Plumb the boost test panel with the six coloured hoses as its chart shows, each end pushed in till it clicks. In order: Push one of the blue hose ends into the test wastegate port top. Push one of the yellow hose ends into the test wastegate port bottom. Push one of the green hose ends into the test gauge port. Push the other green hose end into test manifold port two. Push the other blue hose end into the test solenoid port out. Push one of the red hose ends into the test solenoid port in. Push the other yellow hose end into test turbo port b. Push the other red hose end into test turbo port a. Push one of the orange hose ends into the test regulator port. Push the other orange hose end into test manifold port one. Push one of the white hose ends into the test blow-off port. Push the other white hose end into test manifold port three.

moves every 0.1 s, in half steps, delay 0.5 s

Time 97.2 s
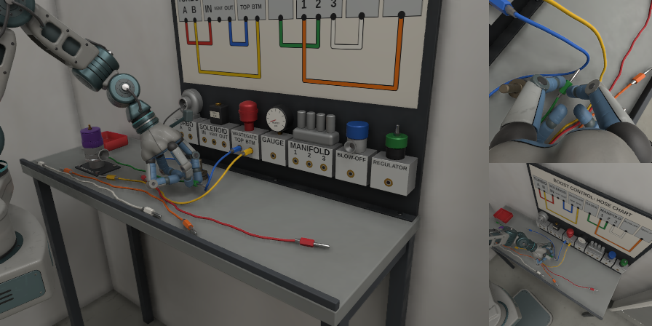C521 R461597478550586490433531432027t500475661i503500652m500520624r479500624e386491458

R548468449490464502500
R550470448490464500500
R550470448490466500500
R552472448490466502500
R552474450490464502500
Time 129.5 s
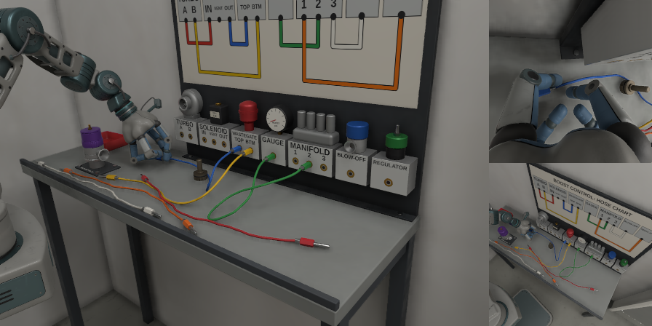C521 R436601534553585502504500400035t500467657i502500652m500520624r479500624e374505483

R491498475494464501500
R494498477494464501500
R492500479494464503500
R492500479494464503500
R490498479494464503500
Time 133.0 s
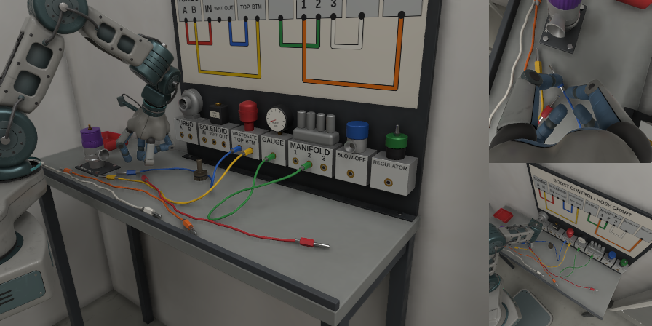C521 R423595519461589526587526542034t500468658i502500652m500520624r479500624e412496463

hold
R498498500500492498500
R494500501498480498500
R488502502498472498500
R486504502497466496500
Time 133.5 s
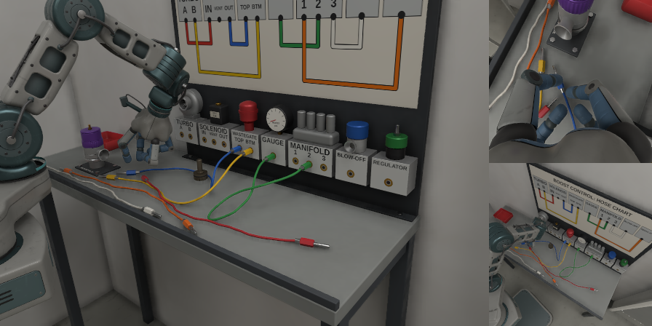C521 R422595520453586520580531552034t500468658i502500652m500520624r479500624e416499465

R484506501497464496500
R484508503497464496500e493520528
R489512504497464496500
R490516502497464496500
R496518501497468496500
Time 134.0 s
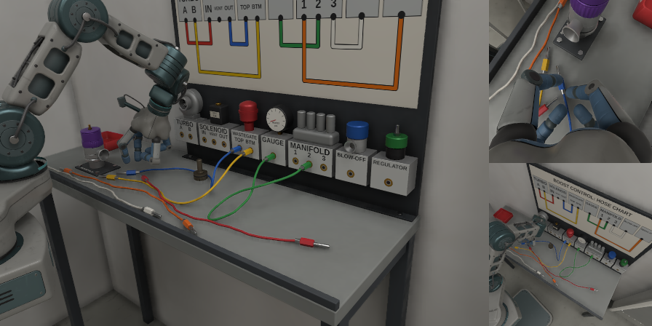C521 R420595520452587512571531563034t500468658i502500652m500520624r479500624e417500468

R500520500498476498500
R498518502498486498500
R500516500
R500512500
R500510500
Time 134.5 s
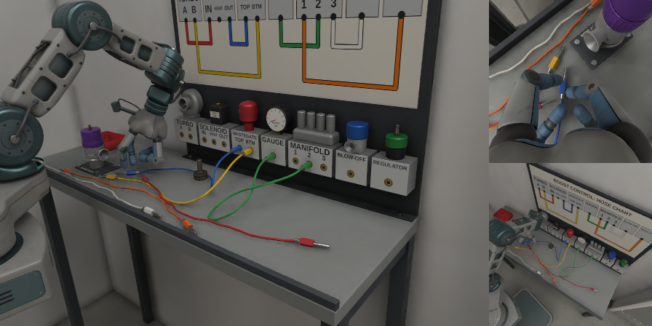C521 R417599520454589494547530583034t500468658i502500652m500520624r479500624e416505475

R500506500
R500504500
hold
hold
Rt500505502
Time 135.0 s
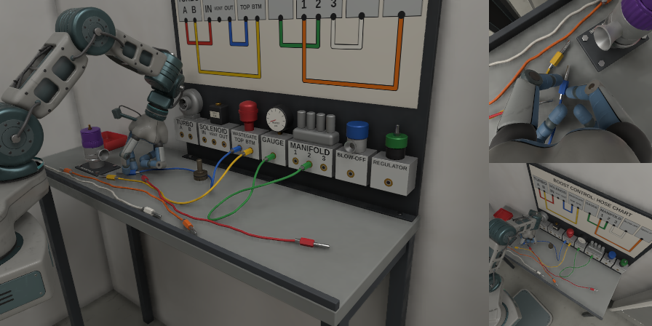C521 R417603520456589489540531586034t500468658i502500652m500520624r479500624e416508478

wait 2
Rt500505501
Rt500505501
Rt500505501
Rt500507500
Rt500511498
R498506502t500515495
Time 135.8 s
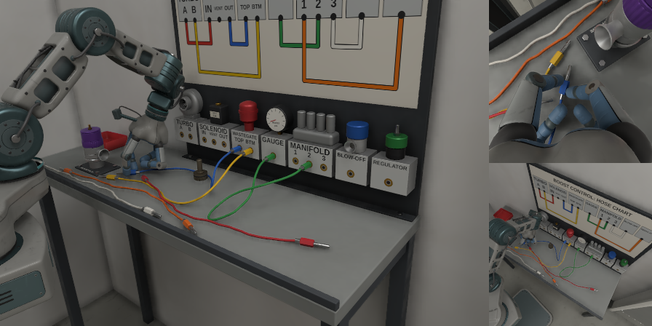C521 R417603520456589489540531586031t500470660i502500651m500520624r479500624e416508478

Rt500515494
Rt500515494
Rt500515494
hold
R501502504
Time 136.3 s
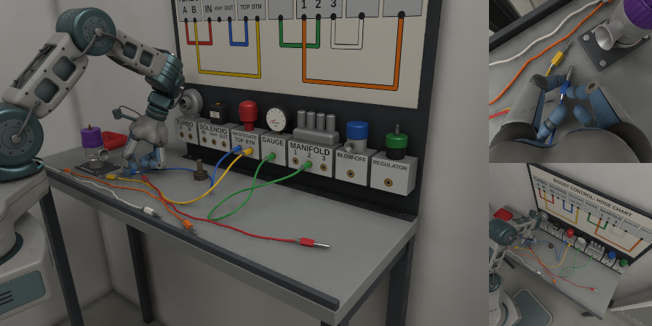C521 R417603520455589488540532586029t500473663i502500652m500520624r479500624e416508478

R501496504
R500486502
R500476500
R500474498
R500478500
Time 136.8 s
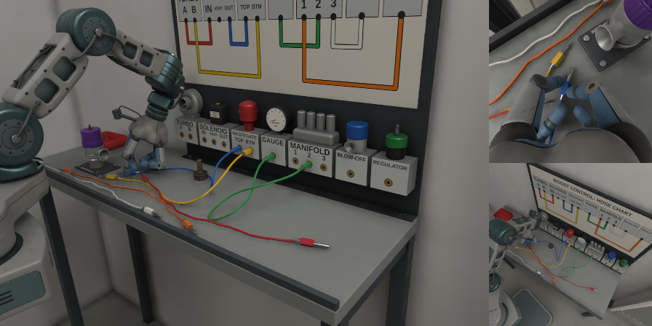C521 R417603520455589488540532586028t500474662i502500652m500520624r479500624e416508478

hold
R502496500
hold
hold
hold
